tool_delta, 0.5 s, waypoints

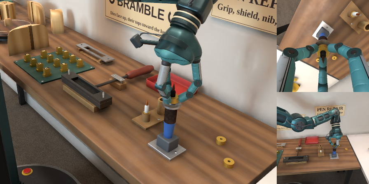R 96 349 635, 0 100 1, 66 -1 75, 23, tips 0 -19 152, 18 10 152, -17 10 152. Base. Camera 507, 2 48 88, 100 -5 0

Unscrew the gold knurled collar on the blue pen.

R501500499500500378485t500516492i482489489m517490490 B500500500
